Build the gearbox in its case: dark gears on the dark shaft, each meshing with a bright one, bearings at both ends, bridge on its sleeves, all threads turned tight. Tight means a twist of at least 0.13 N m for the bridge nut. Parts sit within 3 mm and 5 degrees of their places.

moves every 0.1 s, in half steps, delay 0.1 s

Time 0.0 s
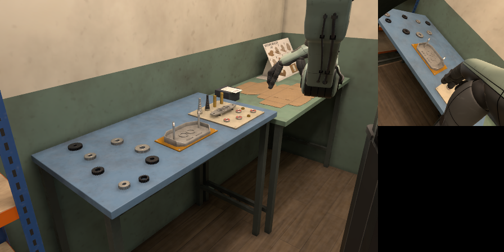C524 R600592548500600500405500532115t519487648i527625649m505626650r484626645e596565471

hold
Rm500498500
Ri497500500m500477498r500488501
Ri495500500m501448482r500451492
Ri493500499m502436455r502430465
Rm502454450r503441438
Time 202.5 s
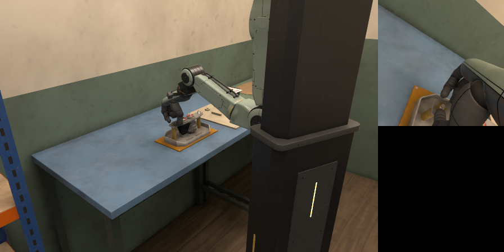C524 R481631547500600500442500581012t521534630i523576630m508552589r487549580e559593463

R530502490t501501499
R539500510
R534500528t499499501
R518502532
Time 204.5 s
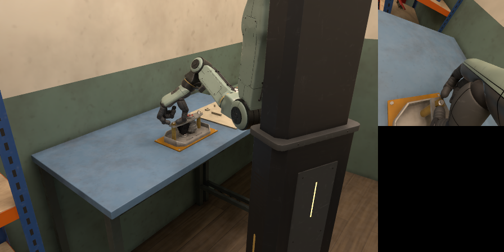C524 R483631547500600500400500490009t522536629i523576630m508552589r487549580e548593479

Rt500501499i500499500
R501502498500506500500t500505499i501495500
R502502497500512500500t500504500
R501502498500510500500t500503500i500495500
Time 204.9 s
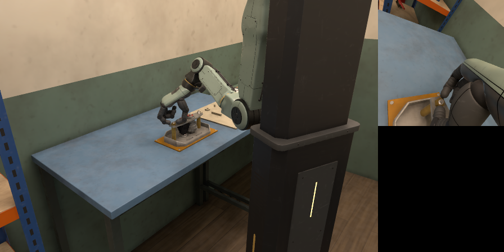C524 R483631547500600500400500492007t522537628i524575630m508552589r487549580e548593479

Ri500501500
Rt500497500i500499500
Rt501504497i502493496m500500499r500500498
Rt502512493i503485492m500500496r500500496
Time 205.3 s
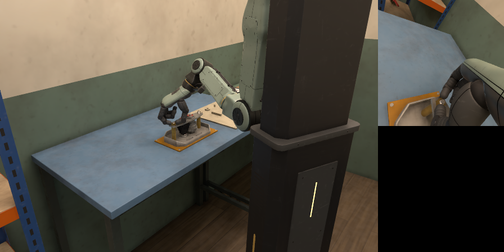C524 R483631547500600500400500496004t522540629i524573631m508552589r487549580e548593477

R501500498t502518490i503482489
Rt502517492i503482490m500500496r500500496
Rt502518491i501481489m500500496r500500497
R502500497501506498500m500500496r500500497
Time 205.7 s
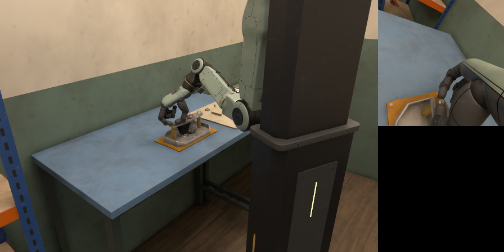C524 R483631547500600500400500496002t522541627i529571630m508552585r487549575e548593477

R502500501501516498500m500500496r500501497
R502502501500538500500t504518491m500500496r500501497
R503502502500558500500
R504502500502564501500m500501497r500501497
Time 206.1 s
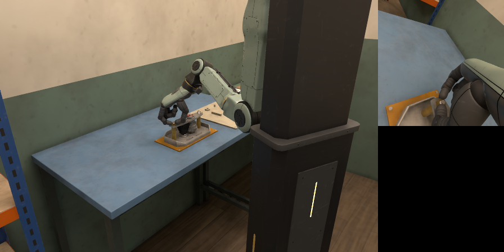C524 R483631547501600500400501506002t521541628i526571631m508552580r487550572e550593473

R503502499502560501500
R503502499500554500500
R503502499500548500500m500501499r500501499
R503500499502544501500
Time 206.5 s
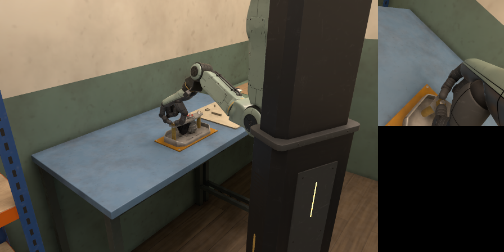C524 R483631547500600499415500553002t521541628i526571631m508553577r487551568e556593464

R503500499503540499500
R503502499501536498500
R503502499500532500500
R503502499500530500500
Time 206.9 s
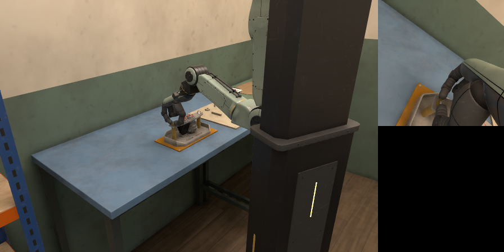C524 R483631547500600500435500576003t520541628i526571631m508554576r487552568e559592461

R503502499500528500500t506518491
R504502500500526500500
R503502499500524500500
R503502499500524500500
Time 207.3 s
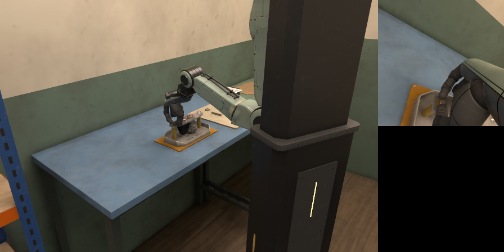C524 R483631547500600500452500588003t520541628i526571631m508554576r487552568e560592462

R503502499500524500500
R503502499501522498500
R503502499499520497500
R503502499498518499500
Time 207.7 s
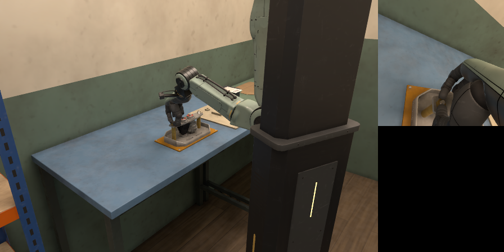C524 R484631546500600501468499595003t520541628i526571631m508554576r487552568e560592463

R503502499500516500500
R503502499500510500500t508518490i502480488
hold
hold
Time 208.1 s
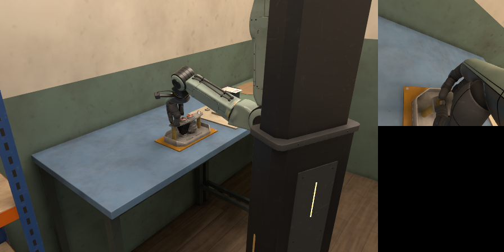C524 R483631546500600501477499597003t519541628i526571631m508554576r487552568e560593464

Rt505510496i501489495
R503500499t499500500i500499500
R503498499t500499500i500501500
R502494501
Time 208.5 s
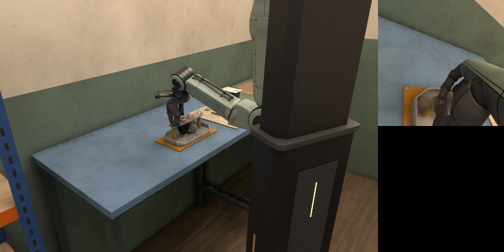C524 R484631546500600500478500597003t520541628i526572632m508554576r487552568e560593464

R506478506t500498500i500501500
R513462513t500498500i500502500
R531464533500504500500t501495500i498506499m500499506r500498505
R550474555500506500500t502493501i498507499m500499507r500497508
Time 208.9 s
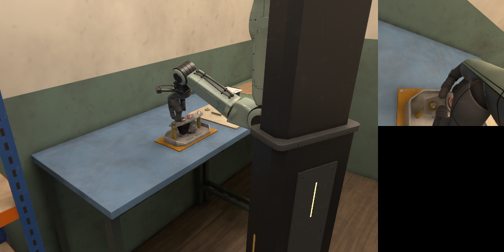C524 R485626548500600500478500598005t519539628i526573631m508554576r487552568e559593465

R566484567500508500500t502495501i497506500m500500507r500497508
R572490573500510500500m500500507r500499506
R574494577501510498500t501499500i499501500m500499506r500500504
R574496577501510498500
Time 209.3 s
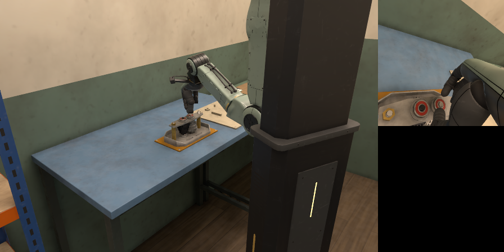C524 R501622564499600499485500599015t521533629i523580631m508553586r487548578e555593466

R574498577501510498500m499500502
R574502577501510498500r500500501
R575502580501510498500m500500501
R576504578501510498500
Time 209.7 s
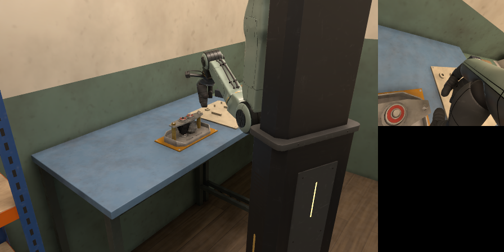C524 R517622581499600499492501600015t522532629i523580631m508553589r487548580e551593473

R574506577503510499500
R573508576504510498500
R574510577502510497500
R574512577501510498500
